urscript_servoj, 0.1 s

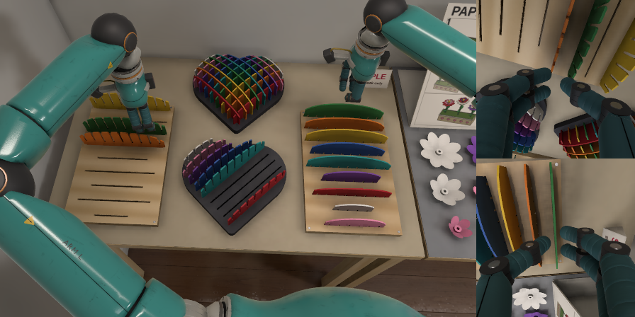R joints 133 35 -88 59 106 -89 47, 626 -26 125, 5 -1 -100, 99 9 5, 10, tips 0 -14 146, 12 13 147, -12 13 147. L joints -36 124 67 87 -67 89 38, 487 420 125, -4 -2 -100, 95 31 -5, 10, tips 0 14 146, 12 -13 146, -12 -13 147. Torso joints 354. Base. Camera 58 170 819, 46 5 -89, 12 -99 1
servoj([2.3130, 0.6192, -1.5358, 1.0315, 1.8434, -1.5573, 0.8120]) # right
rq_move(235) # right
set_thumb([0.000, -0.014, 0.146]) # right
set_index([0.012, 0.013, 0.147]) # right
set_middle([-0.012, 0.013, 0.147]) # right
servoj([-0.6230, 2.1595, 1.1672, 1.5167, -1.1617, 1.5576, 0.6700]) # left
rq_move(235) # left
set_thumb([0.000, 0.014, 0.146]) # left
set_index([0.012, -0.013, 0.146]) # left
set_middle([-0.012, -0.013, 0.147]) # left
set_torso([0.354])
set_base([0.000, 0.000, 0.0000])

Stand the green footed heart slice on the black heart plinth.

servoj([2.3129, 0.6187, -1.5359, 1.0303, 1.8436, -1.5578, 0.8114]) # right
rq_move(234) # right
set_index([0.012, 0.013, 0.146]) # right
set_middle([-0.012, 0.013, 0.146]) # right
servoj([-0.6510, 2.1794, 1.1275, 1.3350, -1.1647, 1.5671, 0.3405]) # left
set_index([0.012, -0.012, 0.146]) # left
set_base([0.000, 0.000, -0.0001])
